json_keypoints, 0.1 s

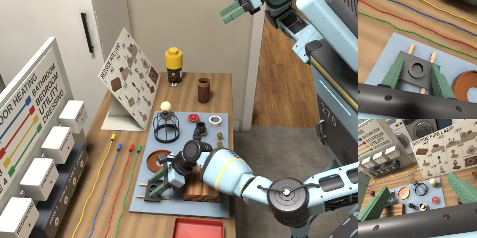R 363 -391 447, 87 -4 -50, -17 -96 -21, 110. L 684 -27 42, 71 -7 -70, -9 -100 0, 49. Base. Camera 680 700 927, -10 -76 -64, -99 16 -4
{"right": {"points": [258.7, -386.0, 506.8, 373.5, -328.3, 461.0, 351.8, -453.4, 433.2]}, "left": {"points": [598.9, -19.2, 126.4, 680.6, -61.5, 42.0, 686.8, 7.5, 41.8]}, "base": [0.0, 0.0, 0.000]}

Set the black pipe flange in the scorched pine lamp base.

{"right": {"points": [259.0, -386.0, 507.0, 373.8, -328.3, 461.2, 352.1, -453.4, 433.4]}, "left": {"points": [599.5, -19.9, 126.3, 682.6, -47.3, 42.0, 686.1, -8.3, 41.8]}, "base": [0.0, 0.1, 0.000]}
